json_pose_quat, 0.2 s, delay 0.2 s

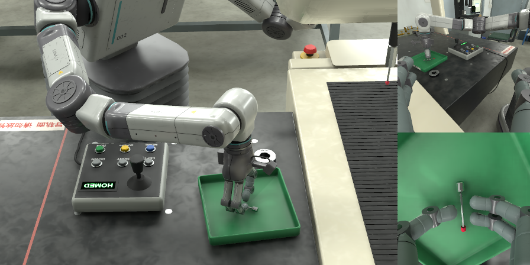R 798 -257 14, 10 0 -99, 33 -94 4, 14, tips 0 -17 130, 12 15 131, -12 15 131. L 563 210 246, -2 -99 -16, -100 3 -6, 126, tips 0 75 145, 12 -74 147, -12 -74 147. Camera 1500 -1018 965, -60 54 -59, 69 72 -4
{"right": {"position": [0.798, -0.257, 0.014], "rotation": [0.011, 0.984, 0.170, 0.051], "gripper": 0.014, "thumb": [0.000, -0.017, 0.130], "index": [0.012, 0.015, 0.131], "middle": [-0.012, 0.015, 0.131]}, "left": {"position": [0.563, 0.210, 0.246], "rotation": [0.449, 0.514, -0.560, 0.470], "gripper": 0.126, "thumb": [0.000, 0.075, 0.145], "index": [0.012, -0.074, 0.147], "middle": [-0.012, -0.074, 0.147]}}

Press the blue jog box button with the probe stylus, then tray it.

{"right": {"position": [0.790, -0.258, 0.065], "rotation": [0.019, 0.979, 0.169, 0.110], "gripper": 0.043, "thumb": [0.000, -0.032, 0.130], "index": [0.012, 0.030, 0.131], "middle": [-0.012, 0.031, 0.131]}}
